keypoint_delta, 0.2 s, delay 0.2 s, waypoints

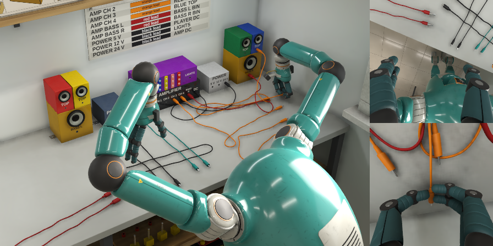R 434 1216 2015, 15 99 6, -34 0 94, 4, tips 0 -11 129, 12 9 130, -12 10 131. L -95 974 1324, 0 100 0, 59 0 80, 126, tips 0 75 145, 12 -74 147, -12 -74 147. Base. Camera 1231, 1 56 83, 100 -2 0

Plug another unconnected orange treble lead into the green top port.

R492418486497499520490499505t500513491i500490495m500487493 L501500500 B500500500
